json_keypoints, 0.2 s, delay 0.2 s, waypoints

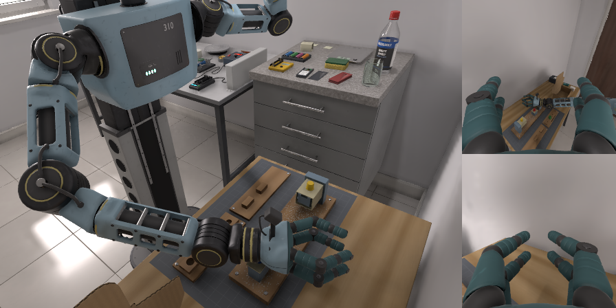R 685 -151 98, 86 50 1, 50 -86 1, 26, tips 18 -21 131, 19 21 131, -19 21 131, -19 -21 131. L 339 119 515, 60 -79 -9, -80 -61 4, 112, tips 19 66 131, 19 -66 131, -19 -66 131, -19 66 131. Base. Camera 748 -482 534, -53 61 -59, 79 61 -7
{"right": {"points": [581.4, -211.2, 96.9, 673.4, -130.8, 97.7, 696.7, -170.7, 98.1], "thumb": [18.4, -21.1, 131.3], "index": [18.6, 21.3, 131.3], "middle": [-18.6, 21.3, 131.0], "ring": [-18.6, -21.3, 131.0]}, "left": {"points": [267.3, 214.1, 525.7, 287.0, 78.9, 517.5, 391.7, 158.6, 512.9], "thumb": [18.6, 66.1, 131.0], "index": [18.6, -66.2, 131.0], "middle": [-18.6, -66.2, 131.0], "ring": [-18.6, 66.2, 131.0]}, "base": [0.0, 0.0, 0.000]}

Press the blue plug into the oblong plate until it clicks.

{"right": {"points": [576.2, -214.2, 134.5, 648.7, -98.8, 130.0, 712.4, -211.7, 129.9], "thumb": [18.4, -65.9, 131.7], "index": [18.6, 66.4, 131.7], "middle": [-18.6, 66.4, 131.4], "ring": [-18.6, -66.5, 131.4]}, "left": {"points": [271.7, 211.8, 525.1, 291.4, 76.6, 516.6, 396.2, 156.3, 511.9]}, "base": [-0.1, 0.2, 0.000]}
